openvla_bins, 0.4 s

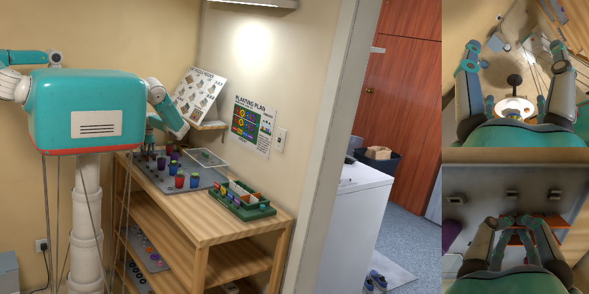R -426 42 2285, -11 94 32, 21 -29 93, 8, tips 0 -11 123, 11 0 124, 0 10 124, -11 0 124. L -801 -219 1912, -12 94 32, 84 -8 54, 126, tips 0 73 123, 73 0 123, 0 -73 123, -73 0 123. Base. Camera 872, 12 -94 -32

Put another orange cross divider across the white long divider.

130 119 125 128 128 128 0 128 140 119 109 128 112 128 108 113 147 128 113 128 128 128 128 128 128 255 128 128 128 128 128 128 128 128 128 128 128 128 128 128 128
